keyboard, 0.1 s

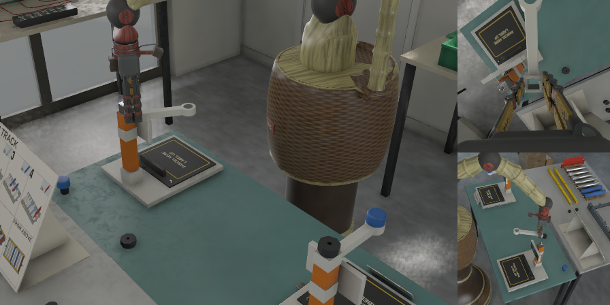R -256 748 1348, 0 100 0, 27 0 -96, 39. Base. Camera 1050, 1 55 84, 100 -1 0

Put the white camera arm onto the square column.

> a7 r17 w13 q6 x38
